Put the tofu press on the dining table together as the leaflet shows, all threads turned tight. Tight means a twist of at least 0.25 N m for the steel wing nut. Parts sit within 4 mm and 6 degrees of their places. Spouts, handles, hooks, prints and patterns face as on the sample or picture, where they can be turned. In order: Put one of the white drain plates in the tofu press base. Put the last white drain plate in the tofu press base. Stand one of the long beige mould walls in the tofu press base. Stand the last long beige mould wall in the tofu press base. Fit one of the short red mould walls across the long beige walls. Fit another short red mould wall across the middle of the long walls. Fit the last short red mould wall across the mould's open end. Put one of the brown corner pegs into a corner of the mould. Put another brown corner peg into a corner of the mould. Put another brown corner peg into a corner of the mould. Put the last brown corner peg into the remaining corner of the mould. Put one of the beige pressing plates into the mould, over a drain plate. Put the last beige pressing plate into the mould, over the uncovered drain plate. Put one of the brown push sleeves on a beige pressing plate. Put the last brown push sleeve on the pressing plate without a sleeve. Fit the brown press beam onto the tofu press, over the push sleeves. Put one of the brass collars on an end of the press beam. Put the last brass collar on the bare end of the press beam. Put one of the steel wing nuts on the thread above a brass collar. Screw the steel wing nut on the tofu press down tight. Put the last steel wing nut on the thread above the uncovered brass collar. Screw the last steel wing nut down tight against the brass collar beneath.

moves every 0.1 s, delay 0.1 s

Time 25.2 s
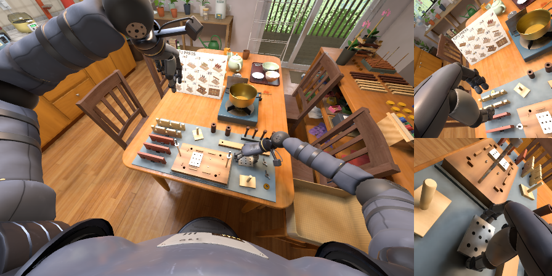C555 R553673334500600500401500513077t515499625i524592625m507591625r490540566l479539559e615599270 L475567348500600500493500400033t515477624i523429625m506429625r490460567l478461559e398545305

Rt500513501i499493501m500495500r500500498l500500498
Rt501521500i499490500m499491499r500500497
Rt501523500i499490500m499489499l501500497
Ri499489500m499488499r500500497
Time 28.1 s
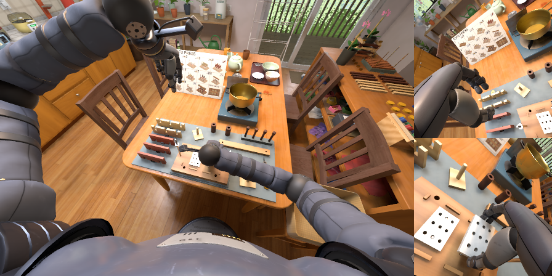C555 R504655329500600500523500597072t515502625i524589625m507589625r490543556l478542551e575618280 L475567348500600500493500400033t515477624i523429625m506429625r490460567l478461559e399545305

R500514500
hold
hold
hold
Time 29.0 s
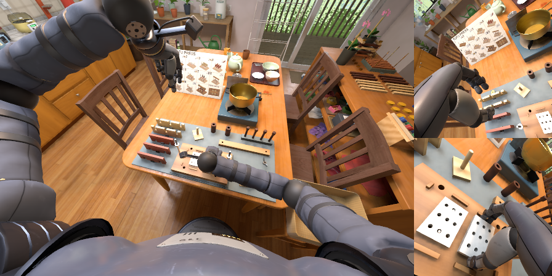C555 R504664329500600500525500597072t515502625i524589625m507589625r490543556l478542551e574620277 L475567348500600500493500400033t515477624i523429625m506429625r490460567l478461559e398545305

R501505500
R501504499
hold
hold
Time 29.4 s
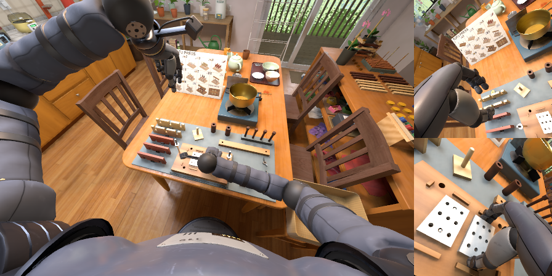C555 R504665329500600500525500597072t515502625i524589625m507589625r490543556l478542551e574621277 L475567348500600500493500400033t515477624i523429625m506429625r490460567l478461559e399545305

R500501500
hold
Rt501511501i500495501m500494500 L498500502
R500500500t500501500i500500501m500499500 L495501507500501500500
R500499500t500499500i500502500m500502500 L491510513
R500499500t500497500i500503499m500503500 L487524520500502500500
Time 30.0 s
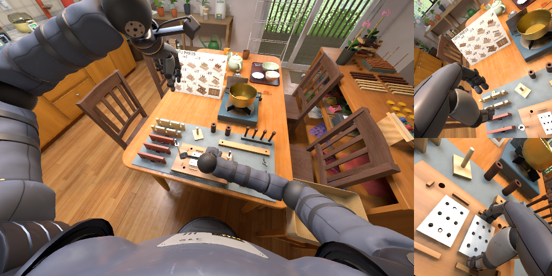C555 R504665329500600500525500597074t515501625i524590626m507590625r490543556l478542551e574621277 L473567350500600500492500400033t515477624i523429625m506429625r490460567l478461559e398546305

R500498500t500496500i500503499m500504500 L484535523500503500500
R500496500i500503500 L483539525500503500500
R500489500t500495500i500503500m500504500 L483541524500503500500
R501479501i500503500 L484542524
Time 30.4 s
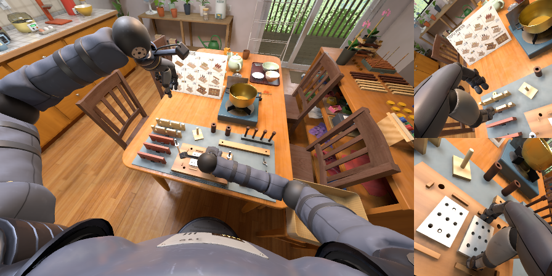C555 R504664329500600500525500597079t515499625i524593625m507593625r490543556l478542551e574621277 L466583360500600499488499401033t515477624i523429625m506429625r490460567l478461559e393554302

R505469503t500498500i500503500m500503500r500499502l500499501e504491510 L484543523501502500500e493517493
R511461507t500502500i500502500r500498504l501498503e509487514 L484543523501503500500e494515493
R519459512r500496505l500499503 L484543523501503500500e497517495
R526462516r500498506l501499505 L484543523500502500500e499515497
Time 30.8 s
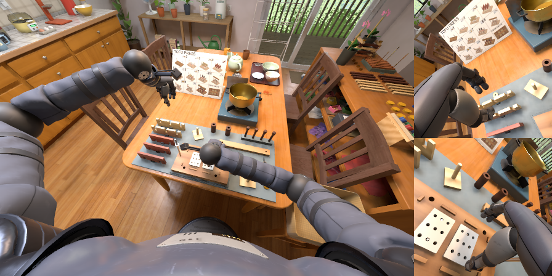C555 R507649331499600500525500597084t515497625i524596625m507596625r490542558l478540553e576617281 L459602371500600500484500401033t515477624i523429625m506429625r490460567l478461559e390562299

R532468520r500500504l500499504 L485543523500502500500
R537475523r500501503l500500503 L485543523501502500500
R539480525500498499500r500500502l500500502 L485543522501502500500
R540484525500494499500r500500502 L485543521501503500500
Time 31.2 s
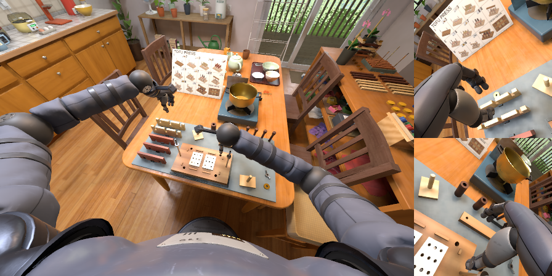C555 R522636340500600500524500597083t515498625i524596625m507596625r490541564l478540558e586610284 L452621381500600500481500402033t515477624i523429625m506429625r490460567l478461559e391569298

R541488526500489500500r500500502 L486544521
R542491526500483500500l501500501e540478489 L486545521500502500500
R543493526500478500500e540475488 L488544520500502500500
R543494526500475500500 L489542518501502500500
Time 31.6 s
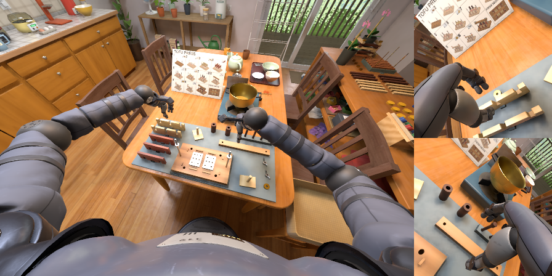C555 R540631352501600500504500600083t515498625i524596625m507596625r490541566l479540559e601602282 L445641390500600499477499403033t515477624i523429625m506429625r490460567l478461559e396577300

R542495526500474501500 L492537513
R542497526500474501500 L495529508
R541499526501476500500 L498518503
R538502523501481500500 L499507501500500500500
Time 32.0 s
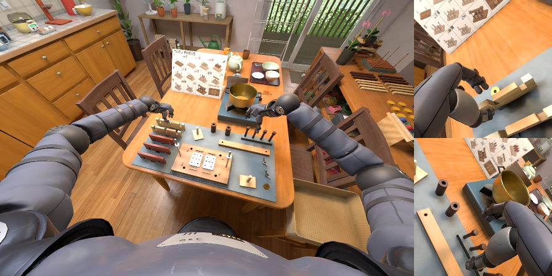C555 R558629364500600499465501594083t515498625i524596625m507596625r490541566l479540559e614592278 L442656395500600500476500403033t515477624i523429625m506429625r490460567l478461559e403584302

R529506518501487500500
R518511511501492500500
R508510505
R503505501
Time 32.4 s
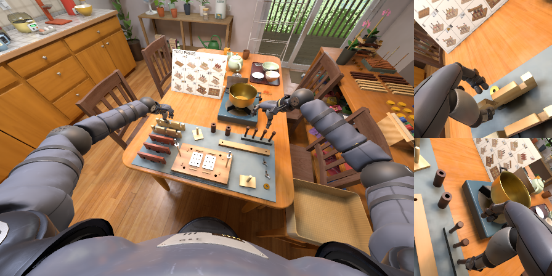C555 R569633371500600500450500586083t515498625i524596625m507596625r490541566l479540559e615589278 L442657395500600500476500403033t515477624i523429625m506429625r490460567l478461559e403585302

R500501500500500500500
hold
hold
L501511500t500496500i500504500m500504500
L500522500
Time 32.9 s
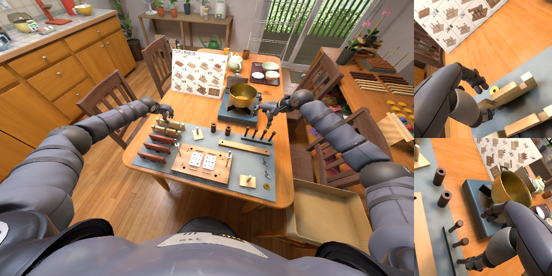C555 R570633371500600500449500586083t515498625i524596625m507596625r490541566l479540559e615590278 L442657395500600500476500403033t515477624i523429625m506429625r490460567l478461559e404585302

L500527500i500504500m500504500e512510502
L500524501t500497500i500504500m500504500e512508502
L500515500t500497500i500504500m500504500
Li500504500m500504500
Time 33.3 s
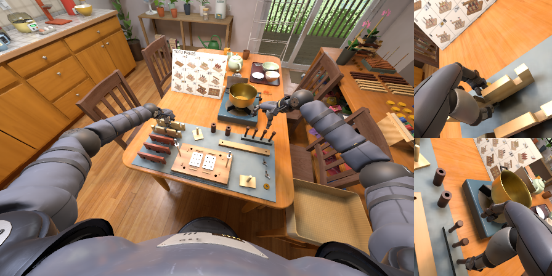C555 R570633371500600500449500586083t515498625i524596625m507596625r490541566l479540559e615590278 L442667395500600500476500403025t515473624i523434625m506434625r490460567l478461559e408589303

Lt500497500i500504500m500504500
Lt500497500i500504500m500504500
L500501500500500499500t499497500i500504500m500504500
Lt499497500i500504500m500504500
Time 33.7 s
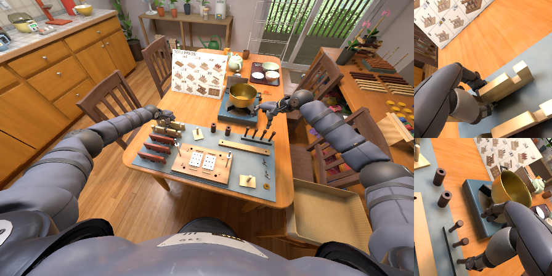C555 R570633371500600500449500586083t515498625i524596625m507596625r490541566l479540559e615590279 L442668395500600500476500403016t516470624i523439625m506439625r490460566l478461559e409589303

Lt500497500i500505500m500504500
Lt500496500i500505500m500502500
Lt500496500i500499500m500499500
Lt500497499i500502499m500502499
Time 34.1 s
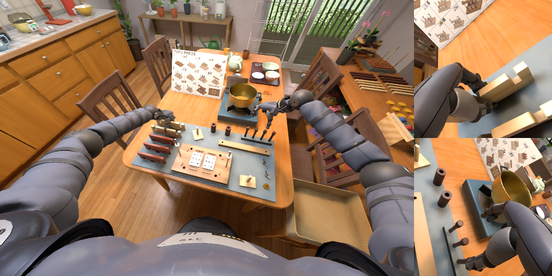C555 R570633371500600500449500586083t515498625i524596625m507596625r490541566l479540559e614590278 L442668396500600500476500403010t515467624i524443626m506442625r490460566l478461559e409590303

Lt501491497i499506498m500505498r500500498l501500498
Lt502486495i498510497m500509496r500500497
Rt500502499i500496500m500496500 L499499500t502485495r500500497l501499497
Rt500510499i500488500m500488500 L500488500t502484495i498509497m499508497r500500497
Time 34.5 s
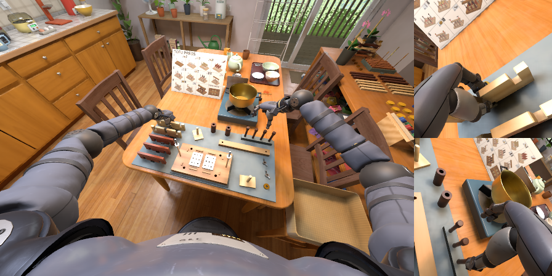C555 R570633371500600500449500586083t515498625i524596625m507596625r490541566l479540559e615590278 L442668395500600500476500403007t515466624i524444626m506443625r490460564l479461558e409590303

Ri500488500m500488500 L501475499r500500497l501499498
Rt500512500i500488500m500488500 L505467494r500500497l500500498
Rt500512500i500488500m500488500 L511465488r500500497l500500498
Rt500512500i500488500m500488500 L520470481
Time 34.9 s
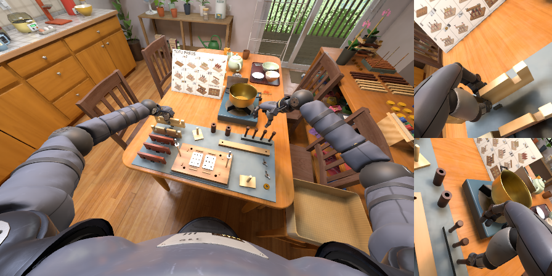C555 R570633371500600500449500586057t515510624i524582625m507582625r490541566l479540559e615590278 L444658394500600500476500403007t515466624i523444626m506444625r490460561l479460555e404586302

Rt500510500i500495500m500495500 L528475475r500499497l500499498
Rt500502500i500496500m500495500 L533482469e490493496
Rt500502500i500498500 L535488466
Rt500499500i500499500m500499500 L536493464r500499498l500499498
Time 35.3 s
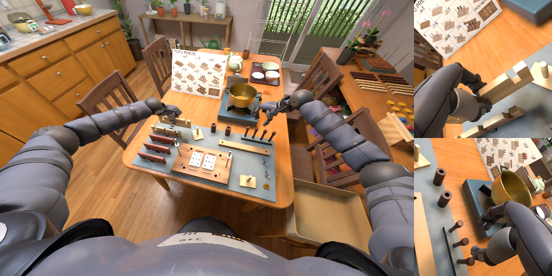C555 R570633371500600500449500586038t515519624i524573625m507573625r490541566l479540559e615590278 L456648382500600501476501403007t515466624i523444626m506444625r490459558l478459552e398582299

Rt500507499i499496499m499497499r500500499l500500499 L537496464
Rt500503500i500499500m499500500r500499500l500499500 L537499465
Rt500505499i500497499m500497499 L536501465t501484494r499498499
Rt500499501i500501501m500501501r500500501 L536503465
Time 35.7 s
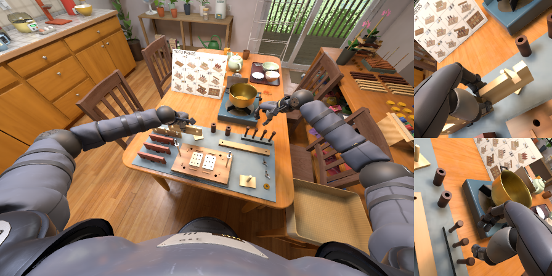C555 R570633371500600500449500586032t515523624i523570625m506571625r490540566l479539559e615590278 L472646366500600501476501403007t515466624i523444626m506444625r490458556l478458551e398584299

Ri500501500 L537504465e515510505
L536506464e518511506
L535507466
L531510470
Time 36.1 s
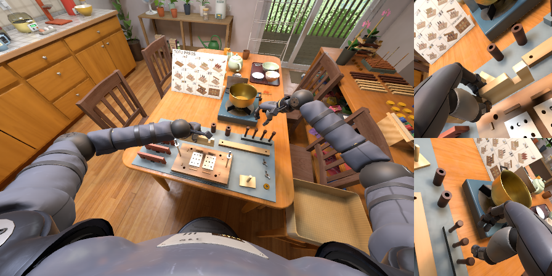C555 R570633371500600500449500586034t515522625i524571625m506571626r490540566l479539559e615590278 L488649351500600500476500403007t515466624i523444626m506444625r490457556l478458551e404590300

L525513476
L516515484
L507515492
L502509498
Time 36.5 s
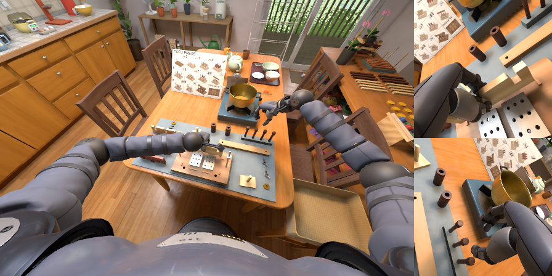C555 R569633371500600500449500586034t515522625i524571625m506571626r490540566l479539559e614590278 L498654342500600500476500403007t515465624i523444626m506444625r490457556l478458551e412597301

L500503500
hold
hold
L500500500
L501501501502501500500
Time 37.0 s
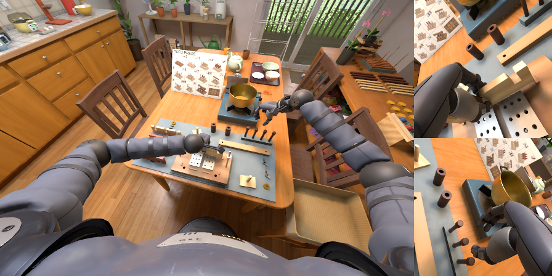C555 R570633371500600500449500586034t515522625i524571625m506571626r490540566l479539559e614590278 L498656342500600500476500403007t515465624i523444626m506444625r490457556l478458551e413598300

L501503502504501500500
L500505501
L500505500
L500503498500500499500
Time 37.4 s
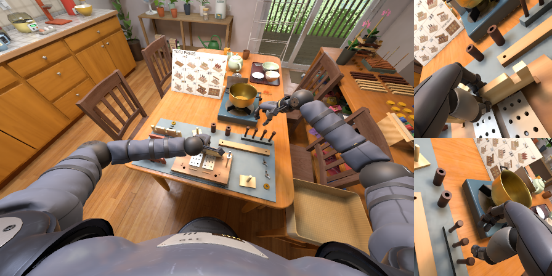C555 R570633371500600500449500586034t515522625i524571625m506571626r490540566l479539559e615590278 L498658342500600503475503403007t515465624i523444626m506444625r490457556l478458551e413599299

L499501497
L498501498500500499500
L499501500500500499500
L499501501
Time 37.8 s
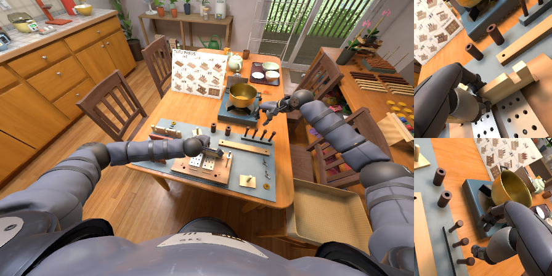C555 R570633371500600500449500586034t515522625i524571625m506571626r490540566l479539559e615590278 L498659342502600503475504403007t515465624i523444626m506444625r490457556l478458551e412600299

L498501501
L499502501
L501502500500500501500
L501503500e503498503
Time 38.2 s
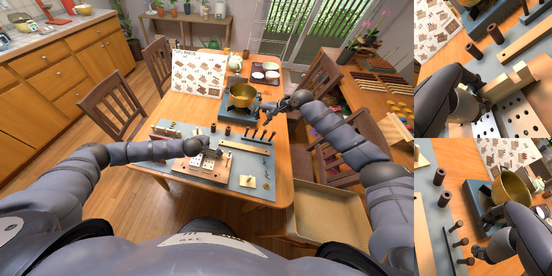C555 R570633371500600500449500586034t515522625i524571625m506571626r490540566l479539559e614590278 L498659342502600503475504403007t515465624i523443626m506444625r490457556l478458551e412600298

L501503500
L500502500
hold
L500500500
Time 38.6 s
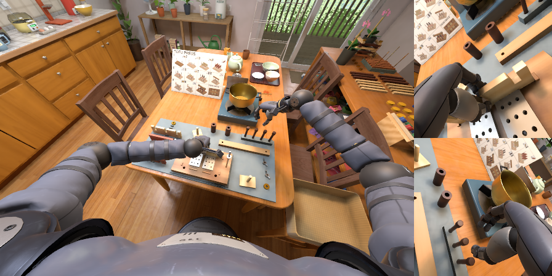C555 R570633371500600500449500586034t515522625i524571625m506571626r490540566l479539559e615590278 L498661342501600503475504403007t515465624i523444626m506443625r490457556l478458551e413600299

hold
Lt501489496i499507497m500506497
L500499500t500496499i500503499m500502499
Lt500501500i500499500m500499500
L500498500t500502500i500497500m500497500
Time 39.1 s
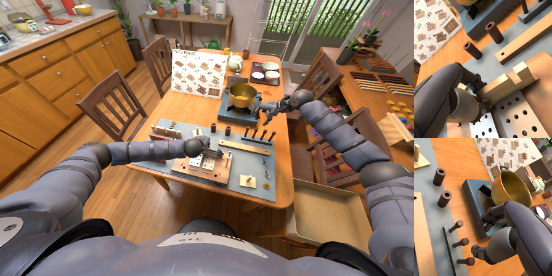C555 R570633371500600500449500586034t515522625i524571625m506571626r490540566l479539559e615590278 L498661342501600503475504403008t515467624i524444626m506443625r490457556l478458551e413600299

Lt500503500i500496500m500496500
L500497500t500503500i500495500m500496500
L500494500t500510500i500488500m500488500r500502504l500502504
L500485500t501507500r500501504l500501503
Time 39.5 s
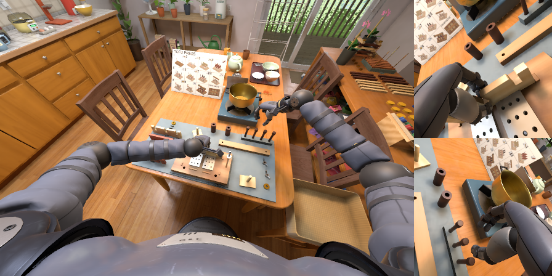C555 R570633371500600500449500586034t515522625i524571625m506571626r490540566l479539559e615590278 L498659342501600503475504403017t514470624i524439626m506439625r490457556l478458551e413599299

L499477500r500502507l501502506
L498474500t500502500r500500504
L496476502m501500500r500500504l500500503
L488481508r500500502l500500502
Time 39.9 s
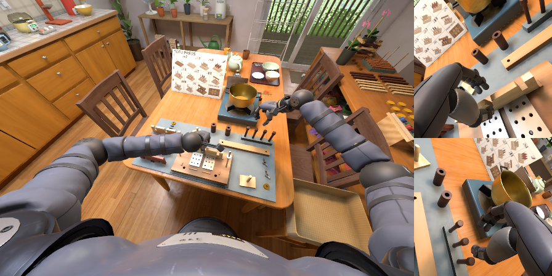C555 R570633371500600500449500586034t515522625i524571625m506571626r490540566l479539559e615590278 L498650342501600504475504403033t515477624i524429626m506429625r490459563l478461557e411596300

L478486515r500500502e482483500
L468491521499500501500
L460496526r500500501l501500501
L457499527r500501501l501500501
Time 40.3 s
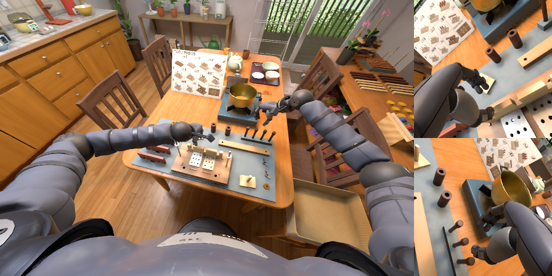C555 R570633371500600500449500586034t515522625i524571625m506571626r490540566l479539559e614590278 L486644350500600503475503403033t515477624i524429626m507429625r490459565l478461558e404590300

L457501527499500500500
L458502528r500501501e480485491
L458503528
L458505527
